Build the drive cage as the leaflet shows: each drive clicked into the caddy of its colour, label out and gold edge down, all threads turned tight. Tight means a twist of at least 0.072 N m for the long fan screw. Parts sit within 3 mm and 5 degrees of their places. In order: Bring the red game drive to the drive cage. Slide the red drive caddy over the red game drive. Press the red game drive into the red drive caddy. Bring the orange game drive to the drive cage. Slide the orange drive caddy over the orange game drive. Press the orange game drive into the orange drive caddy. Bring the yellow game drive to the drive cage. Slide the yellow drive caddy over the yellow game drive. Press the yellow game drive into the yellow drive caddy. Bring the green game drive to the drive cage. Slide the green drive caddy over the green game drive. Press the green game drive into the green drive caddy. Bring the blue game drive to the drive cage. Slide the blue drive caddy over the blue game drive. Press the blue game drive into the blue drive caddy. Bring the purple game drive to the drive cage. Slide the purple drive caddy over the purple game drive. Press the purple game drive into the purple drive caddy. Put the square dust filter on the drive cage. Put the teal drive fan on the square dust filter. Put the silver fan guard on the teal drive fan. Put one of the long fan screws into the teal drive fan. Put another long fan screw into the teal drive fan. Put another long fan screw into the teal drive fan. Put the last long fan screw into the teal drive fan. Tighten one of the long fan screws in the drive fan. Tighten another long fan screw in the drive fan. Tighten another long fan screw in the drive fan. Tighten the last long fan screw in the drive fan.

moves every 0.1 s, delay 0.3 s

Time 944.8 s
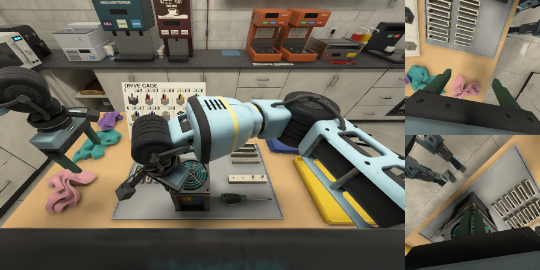C546 R481604289500600500423500564008e557550305 L416589309500600500500500400093e365530252 E500546

R501501501500558500500
R501501501500558500500
R501501501500559500500
R501501500500558500500
R501501500499558500500
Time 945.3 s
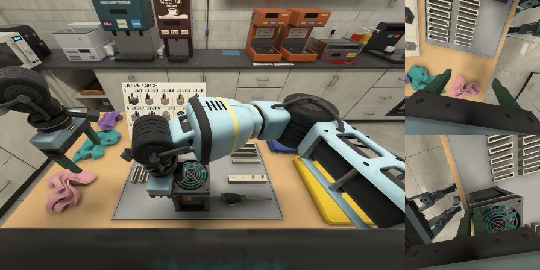C546 R481604289500600500522500597008e557551305 L416589309500600500500500400093e365530252 E500546

R501501500499558500500
R501501500500558500500
R501501500500558500500
R501501500499558500500
R501501500499557500500
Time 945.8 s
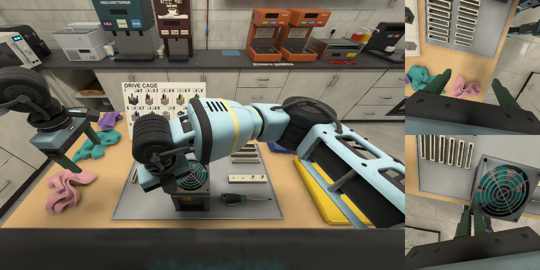C546 R481604289500600500597500524008e557553305 L416589309500600500500500400093e365530252 E500546

R500501500500557500500
R500501500500554499500
R500501500500534500500
R500501500500512500500
hold
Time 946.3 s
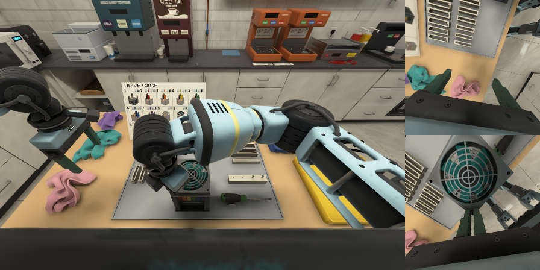C546 R481604289500600500566500425008e556555305 L416589309500600500500500400093e365530252 E500546

hold
R500501500500500500510
R500501500500500500509
hold
hold
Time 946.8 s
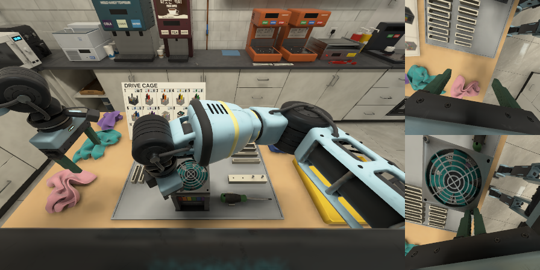C546 R481604289500600500550500413010e556555305 L416589309500600500500500400093e365530252 E500546

R500495500500487500500
R501487500500465500500
R510484504500451500500
R525485509500448500500
R538490514500449500500
